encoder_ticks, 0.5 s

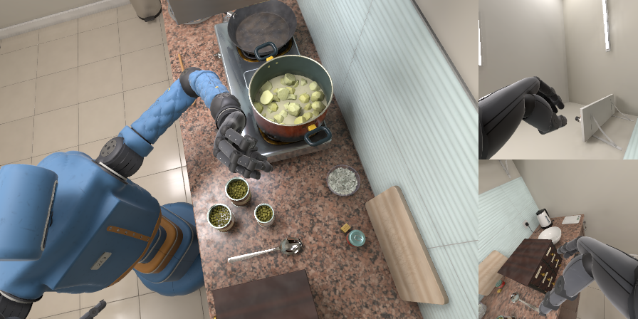R joints 124 39 -61 132 -94 100 -25, 385 -79 410, 38 71 -60, 77 -60 -22, 96, tips 17 -13 122, 29 106 124, 6 107 125, -18 107 121. L joints 120 81 -78 107 30 6 28, 515 358 600, 98 -15 15, 21 62 -75, 14, tips 17 -32 124, 25 -62 125, 6 -62 124, -13 -41 67. Torso joints 362. Camera 633 228 1096, -30 23 -93, 83 54 -13
3453,2496,1359,3551,984,3191,1764,96,17,-13,122,29,106,124,6,107,125,-18,107,121,3418,2970,1156,3260,2395,2111,2366,14,17,-32,124,25,-62,125,6,-62,124,-13,-41,67,362

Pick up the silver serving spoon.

3453,2496,1359,3551,984,3190,1763,96,17,-13,122,29,106,124,6,107,125,-18,107,121,3487,2869,1014,3201,2133,2326,2334,14,17,-31,124,25,-62,125,6,-62,124,-13,-40,67,362
